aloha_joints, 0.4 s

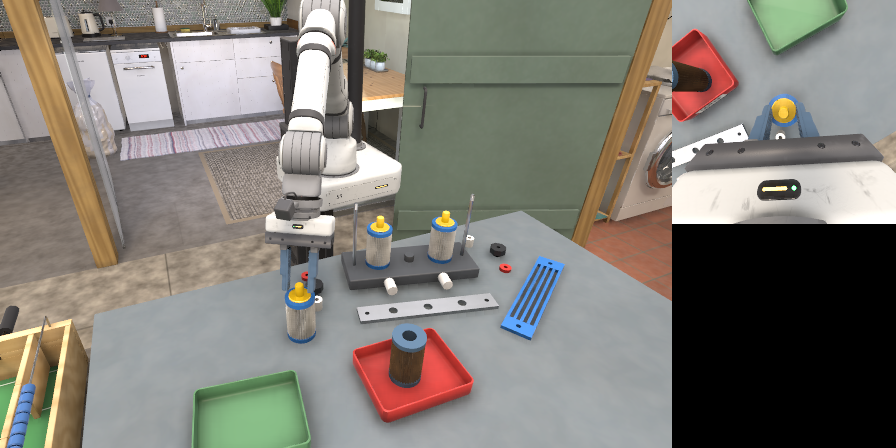R joints 32 39 84 -2 38 5, 642 -367 118, 27 -20 -94, -58 -82 0, 34. Torso joints 494. Camera 1187 -577 583, -76 40 -51, 46 89 0
[0.555, 0.673, 1.459, -0.037, 0.665, 0.085, 0.31, 0.494]

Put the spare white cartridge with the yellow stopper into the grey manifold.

[0.589, 0.680, 1.335, 0.123, 0.880, -0.455, 0.31, 0.494]
